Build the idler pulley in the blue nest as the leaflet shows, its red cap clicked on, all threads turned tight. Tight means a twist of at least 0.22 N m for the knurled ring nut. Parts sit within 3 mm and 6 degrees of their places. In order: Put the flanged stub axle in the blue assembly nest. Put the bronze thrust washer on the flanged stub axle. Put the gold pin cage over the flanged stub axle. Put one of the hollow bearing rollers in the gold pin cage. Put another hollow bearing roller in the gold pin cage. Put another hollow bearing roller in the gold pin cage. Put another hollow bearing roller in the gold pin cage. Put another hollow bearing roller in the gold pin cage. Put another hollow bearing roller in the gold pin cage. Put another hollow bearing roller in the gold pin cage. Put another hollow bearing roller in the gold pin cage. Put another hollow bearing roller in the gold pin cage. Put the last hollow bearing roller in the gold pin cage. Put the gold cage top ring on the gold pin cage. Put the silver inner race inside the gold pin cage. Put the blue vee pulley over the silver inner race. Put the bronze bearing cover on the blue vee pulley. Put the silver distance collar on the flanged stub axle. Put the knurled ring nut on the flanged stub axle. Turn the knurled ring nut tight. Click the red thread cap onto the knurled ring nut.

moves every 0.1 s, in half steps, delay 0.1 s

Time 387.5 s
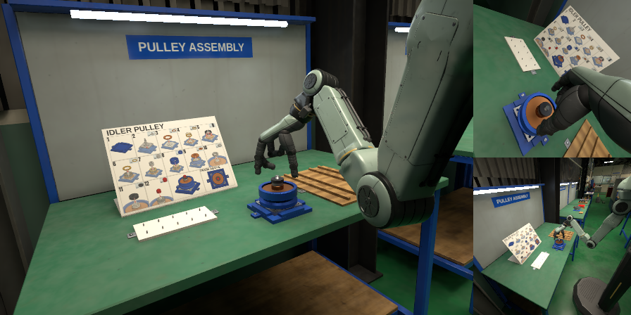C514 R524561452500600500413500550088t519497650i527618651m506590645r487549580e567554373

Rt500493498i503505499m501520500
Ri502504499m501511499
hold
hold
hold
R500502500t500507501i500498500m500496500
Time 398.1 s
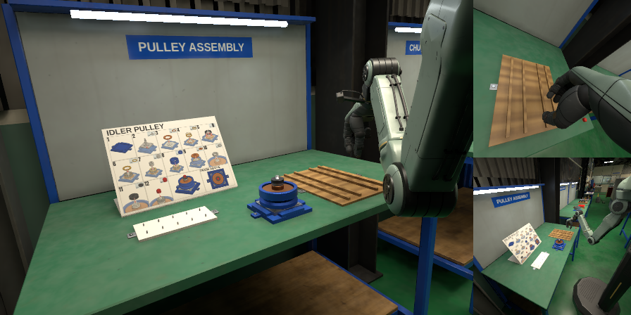C514 R593555475500600501510499600034t520530649i531583650m508583650r487548580e581552378

R599516531504494499500
R597516531504494499500
R597520531502494500500
R597520531502494500500
R599522531501494498500
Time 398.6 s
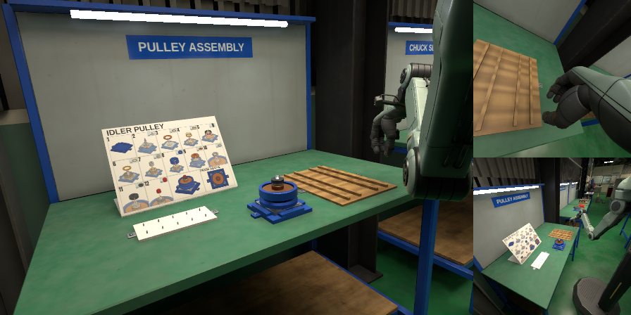C514 R620560484499600502503498600034t520530649i531583650m508583650r487548580e594547385

R597524531501494498500
R595528532502496500500
R595532532502496500500
R588536529503496497500
R579540527
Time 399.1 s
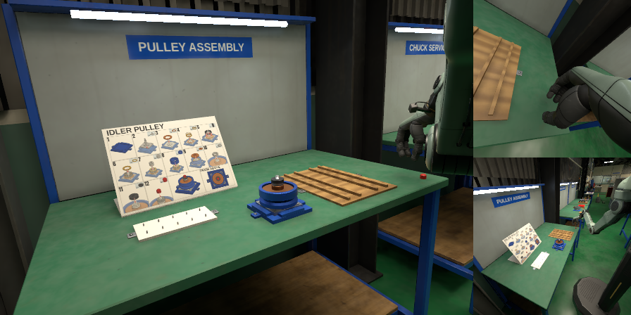C514 R648567493499600503497497600034t520530649i531583650m508583650r487548580e609537393

R559544520501498498500
R538544513
R516530506
hold
R496500501
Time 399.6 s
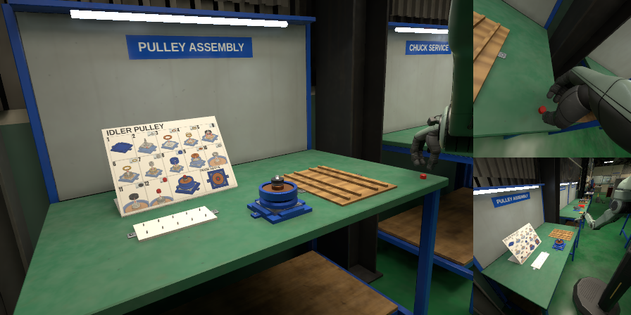C514 R663578498499600504496496600034t520530649i531583650m508583650r487548580e617529397

hold
hold
hold
R500516500
R500530500
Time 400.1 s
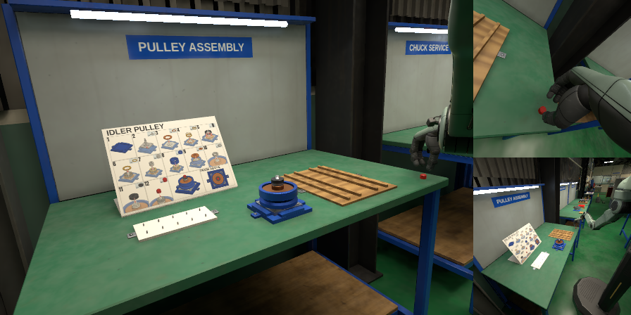C514 R662578498500600504496496600034t520530649i531583650m508583650r487548580e617530397

R500532500
R500526500
R500522500500502500500
R500518500
R500508500500500500500
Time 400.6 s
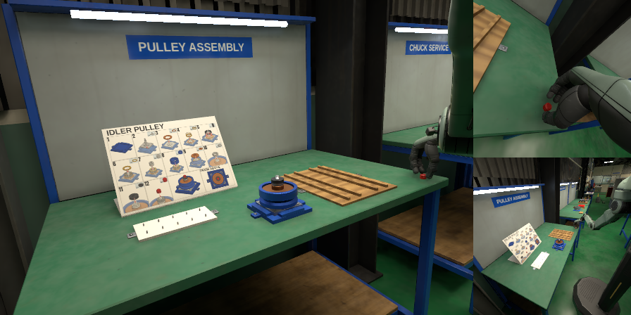C514 R662586498500600504496496600034t520530649i531583650m508583650r487548580e616530397

hold
R500500500
hold
Rt500502500i500499500m500498500
Rt500505500i500495500m500495500
Rt500505500
Rt500505500i500495500m500495500
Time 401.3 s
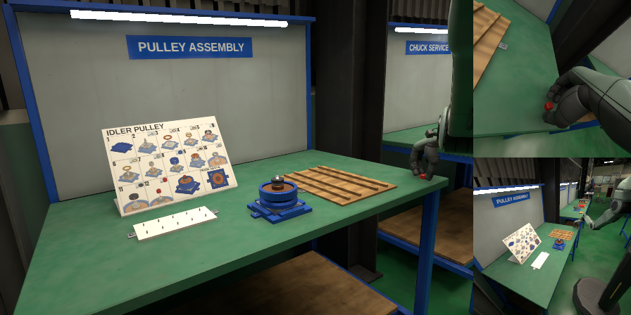C514 R662587498500600504496496600030t520532649i531581650m508581650r487548580e617530397

Rt500504500i500495500m500495500
Rt500504500i500495500m500495500
Rt500504500i500495500m500495500
Rt500504500i500495500m500495500
Rt500504500i500495500m500495500
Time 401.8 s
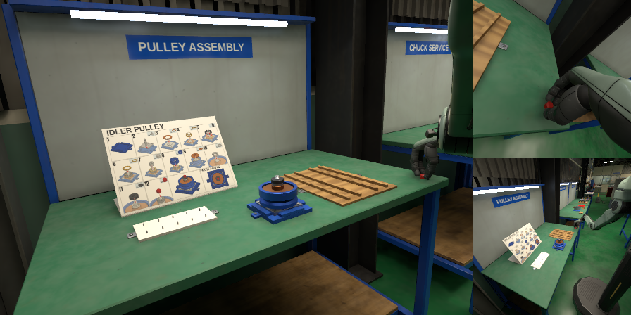C514 R662587498500600504496496600016t520539649i531573650m508573650r487548580e617530397

Rt499500500i500500499m500498500
Rt500505498i499498499m500498499r500500499
Rt501511497i499496499m500497498r500500497
R500498500t501512496m500496497r500500496
R498488499t501511497i499494498
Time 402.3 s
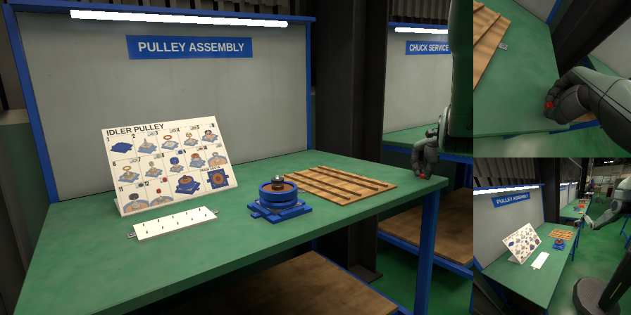C514 R662587498500600504496496600012t520540649i531571650m508570650r487548578e617530397

R498476499i499493498m500494498r500500497
R489464497r500500497
R473452492t501511497r500500497
R451450486t501512497r500501497
R431454478t501513496m500494497r500501497
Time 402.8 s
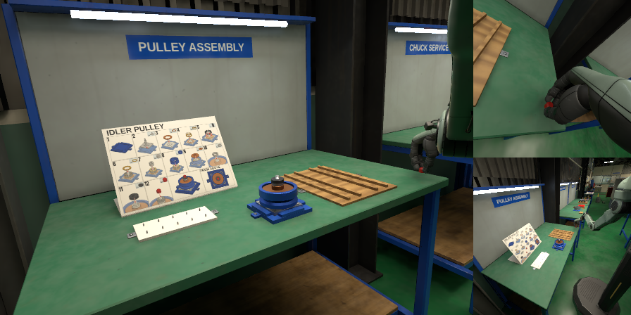C514 R660579497500600504496496600011t520541648i531571650m508570650r487548573e615532396

R417458474r500501497
R408460470r500501497
R401464469
R398468470
R397470468r499502499
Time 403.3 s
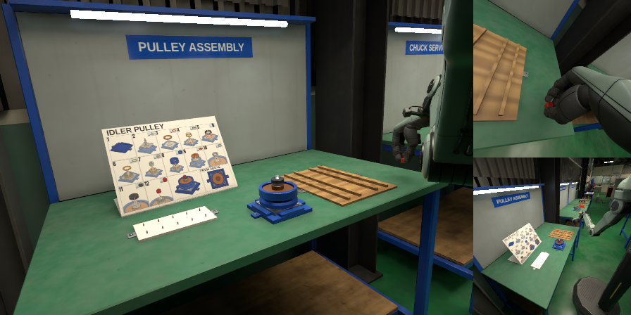C514 R637567489500600504496496600010t520541648i531571650m508570650r487550569e602543388

R397472466
R397474468
R397476468
R397478468
R397480466
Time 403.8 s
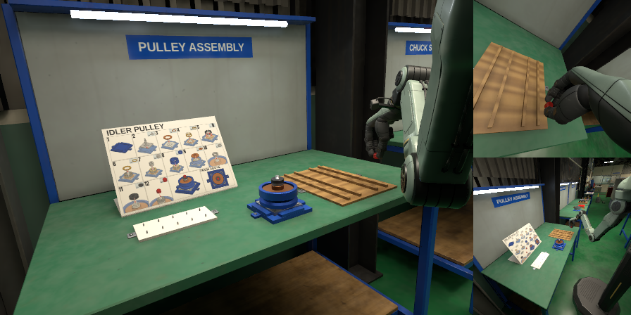C514 R609559480501600504497496600010t520541648i531571650m508570650r486552568e588550380

R395480467
R395480469
R395484469
R397486466
R397486466
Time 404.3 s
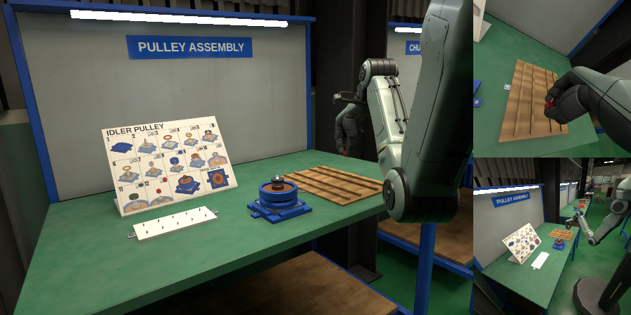C514 R580554470500600504497496600010t520541648i531571650m508570650r486552568e577554373

R395486467
R397492466
R397494468
R397496468
R395500467499498502500
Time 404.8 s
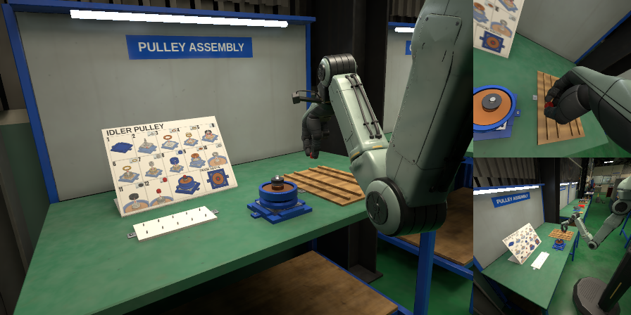C514 R551551461500600504497496600010t520541648i531571650m508570650r486552568e568555368

R401510467
R410518471
R435528479
R466534488
R488526495
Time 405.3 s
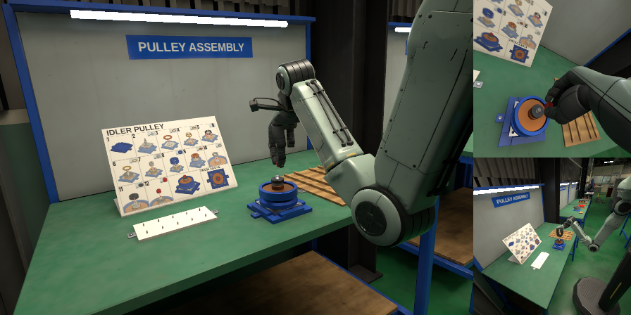C514 R526554452500600504496496600010t520541648i531571650m508570650r486552568e561556363

hold
hold
R500508502i499493497
R502516500t502519494i498489496m499490496r501499501
R504518499t503526490i497486494m499487494
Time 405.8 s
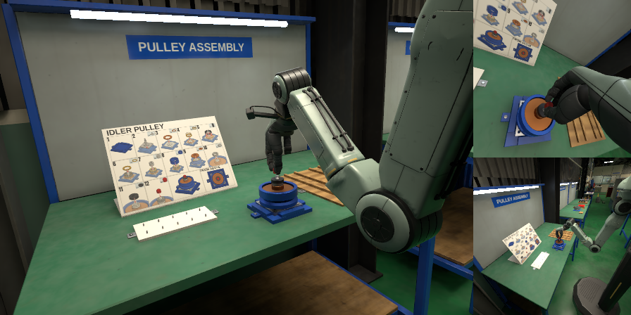C514 R525559451499600503496497600010t520541648i531570650m508570650r486552568e562557361

R502516500t503527490i497486495
Rr500500499
R500506502
hold
hold
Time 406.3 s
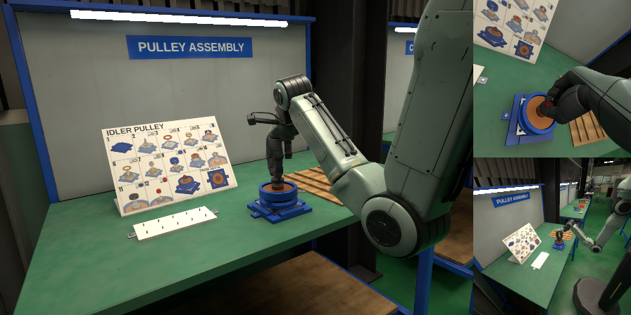C514 R525562451499600503496497600009t520541648i531569650m508569650r487551567e563557359

R500508500
R500514500
R500518500
R500524502
R500530502
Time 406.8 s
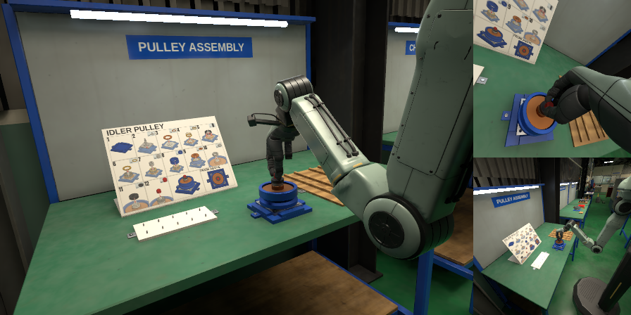C514 R525562451499600504496496600009t520541648i531569650m508569649r487551567e564557358

R499532502
R499532502
hold
R499532502
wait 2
R500526502
R500518502
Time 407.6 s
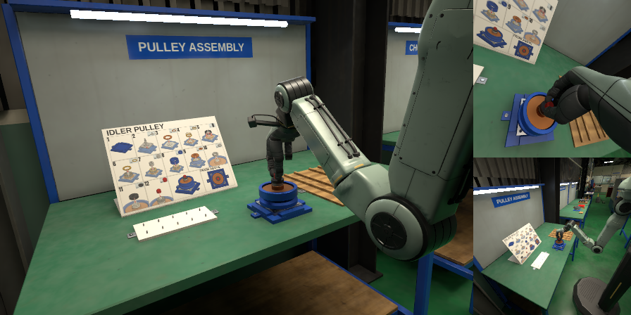C514 R525562451499600505496495600009t520541648i531569650m508569649r487551567e564557357

R499512502
R500504502
R500498502
R499494502
R500492502
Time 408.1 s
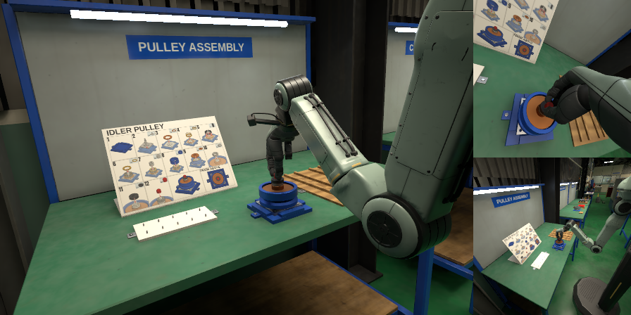C514 R525562451499600503496497600009t520541649i531569650m508569649r487551567e563557358

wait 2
Rt501514496i499493498m499494498
Rt499500500i500499500m500499500
Rt500499500i500501500m500501500
hold
Rt500501499i500501499m500501499
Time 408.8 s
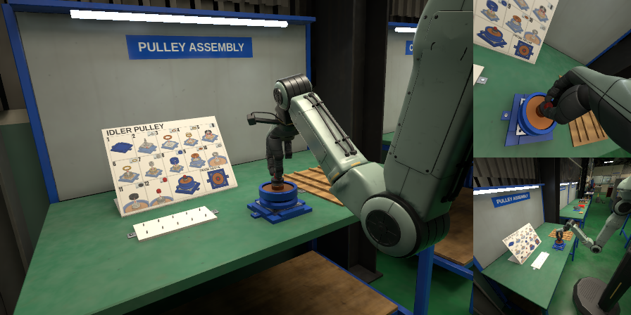C514 R525561451499600504496496600013t520538649i532570650m508570650r487551567e563557359

Rt500500499i500502500m500502500
Rt500496499i500505500m500506500r500500501
Rt500492499i500509500m500509500r500498506
Rt500490500i499511500m500511500r500499506
Rt500490500i499511500m500511500r500499506
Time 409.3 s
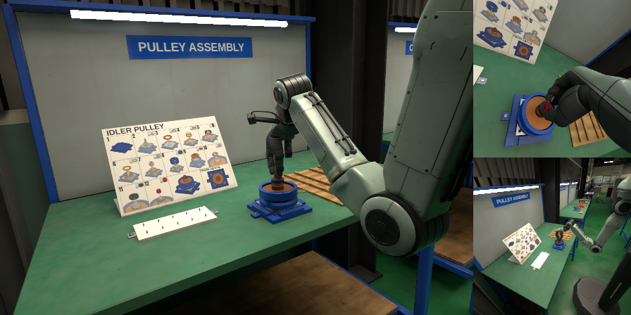C514 R525561452499600504496496600022t520535648i531575650m508576649r487551569e563557359

Rt500490501i500511501m500511501r500499506
Ri500508500r500499506
Rr500499504
Rt500499500m500502500
hold
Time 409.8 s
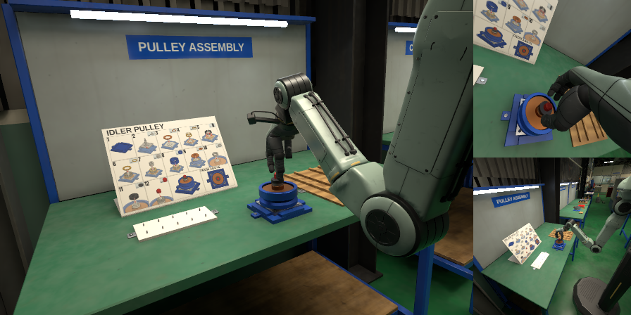C514 R525561451499600503496496600050t519521649i531591650m508590650r487548579e563557359

hold
R500490500
R500470500
R500450500
R500432500
R500428500
